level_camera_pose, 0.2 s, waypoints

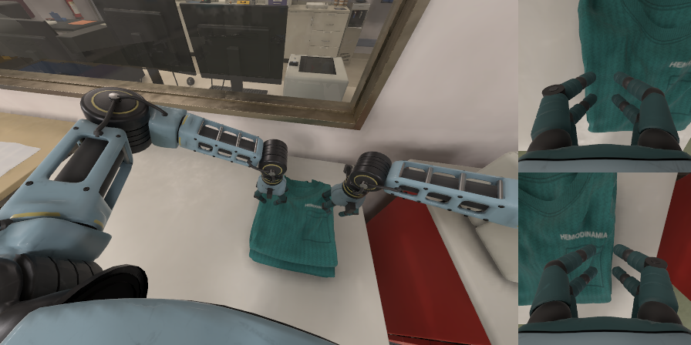R 250 509 275, 3 99 14, 98 0 -19, 22, tips 19 -19 131, 19 19 131, -19 19 131, -19 -19 131. L 40 510 317, 3 99 14, 98 0 -20, 23, tips 19 20 132, 19 -19 131, -19 -19 132, -19 19 131. Base. Head 15 50. Camera 660, 0 77 64, 100 0 0
R563627319503599514598500481022t500500500i500500500m500500500r500500500 L510627329503599514598500480023t500500500i500500500m500500500r500500500 B500500500 E500500

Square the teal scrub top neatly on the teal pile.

R563627324503599513598500481021 L510627335503599513598500480022t500499500m500500499 E499500
